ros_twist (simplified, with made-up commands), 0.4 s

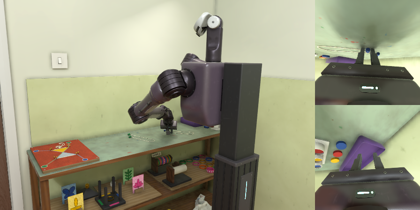R 581 -435 122, 55 -23 -80, 70 66 30, 34. L 581 -179 16, 50 -50 -70, 71 71 0, 18. Base. Camera -720 862 525, 80 -57 -19, -58 -81 2

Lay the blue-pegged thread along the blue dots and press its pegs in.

right_twist: {linear: {x: 0.000, y: 0.000, z: 0.000}, angular: {x: 0.00, y: 0.00, z: 0.00}}
right_gripper: {position: 0.034}
left_twist: {linear: {x: 0.001, y: 0.001, z: 0.003}, angular: {x: 0.00, y: 0.00, z: 0.00}}
left_gripper: {position: 0.000}
cmd_vel: {linear: {x: 0.000, y: 0.000}, angular: {z: 0.000}}
